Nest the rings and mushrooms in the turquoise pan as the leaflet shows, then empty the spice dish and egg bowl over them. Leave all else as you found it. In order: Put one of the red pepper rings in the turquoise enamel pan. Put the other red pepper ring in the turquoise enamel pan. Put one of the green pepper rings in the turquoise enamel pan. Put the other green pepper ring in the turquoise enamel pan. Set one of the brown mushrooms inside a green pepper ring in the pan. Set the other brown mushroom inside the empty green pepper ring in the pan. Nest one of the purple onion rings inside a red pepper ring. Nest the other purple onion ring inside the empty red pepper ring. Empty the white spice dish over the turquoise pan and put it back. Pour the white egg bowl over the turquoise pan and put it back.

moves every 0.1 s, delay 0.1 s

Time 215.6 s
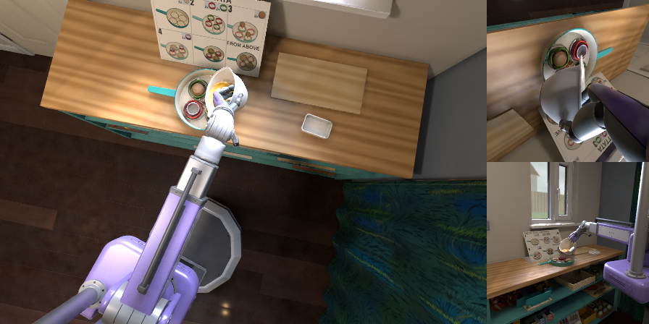C585 R490730328563544564426561530000t516541622i522553621m504553623r487554619l473550606e468689267

hold
hold
hold
hold
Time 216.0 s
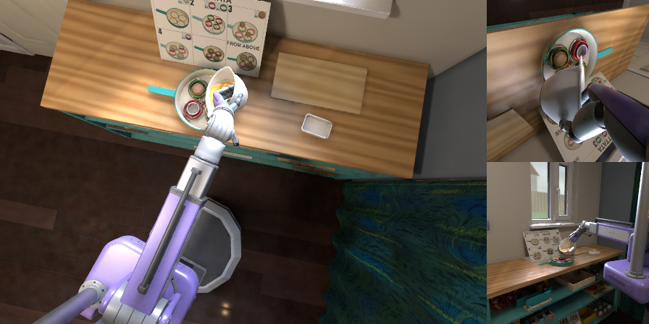C585 R490730328563544564426561530000t516541622i521553621m504553623r487554620l473550606e468689267

hold
hold
hold
hold
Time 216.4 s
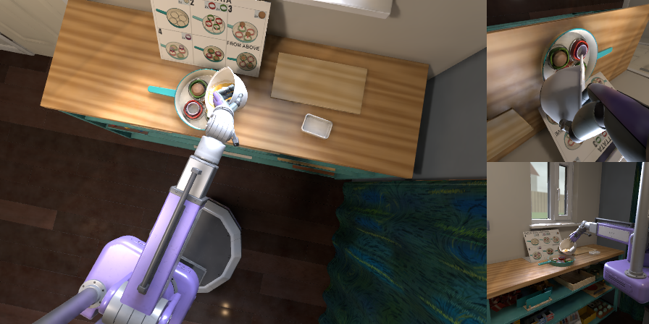C585 R490730328563544564426561530000t516541622i521553621m504553623r488554620l473550606e468689267

hold
hold
hold
hold
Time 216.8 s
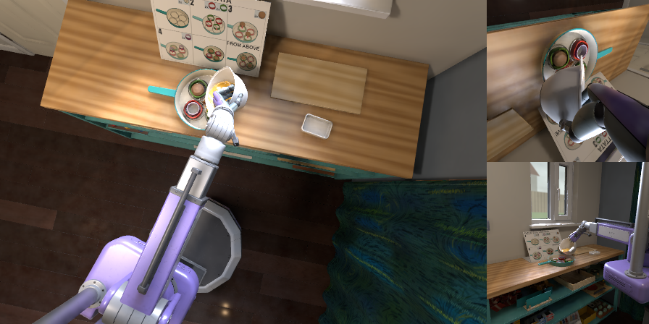C585 R490730328563544564426561530000t516541622i521553621m504553623r488554619l473550606e468689267

hold
hold
hold
hold
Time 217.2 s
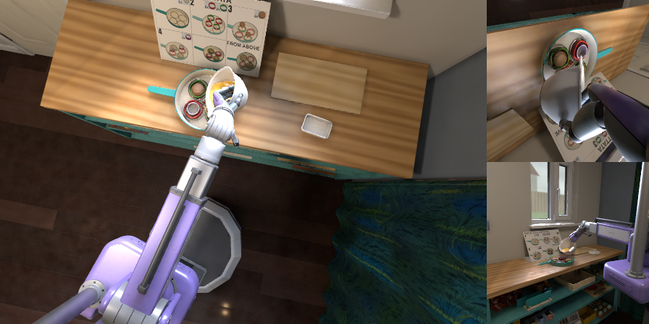C585 R490730328563544564426561530000t516541622i521553621m504553623r488554620l473550606e468689267

hold
hold
hold
R500498499
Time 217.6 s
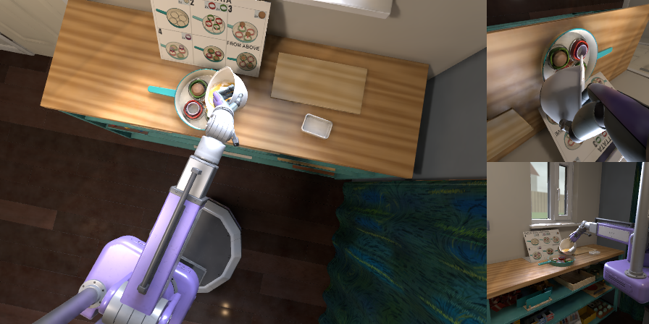C585 R490730328563544564426561530000t516541622i521553621m504553623r488554619l473550606e468689267

R500498499501500500500
R500498499501500499500
hold
R500498498500500499500
